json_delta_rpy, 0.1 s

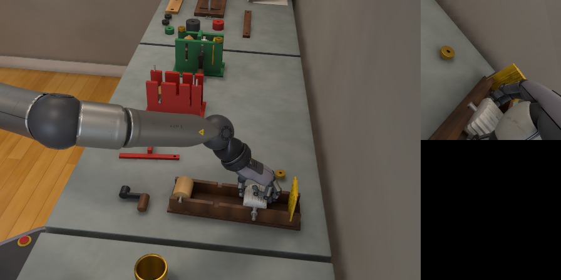R 566 -506 845, 0 0 -100, 76 -65 0, 49, tips 13 8 105, 20 70 105, 5 69 106, -9 34 55. Base. Camera 129 -965 1515, 43 64 -64, 85 -53 4

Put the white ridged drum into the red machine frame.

{"arm": {"grip": 0.60, "index": {"index_x": 0.0, "index_y": 3.1, "index_z": 0.0}}}
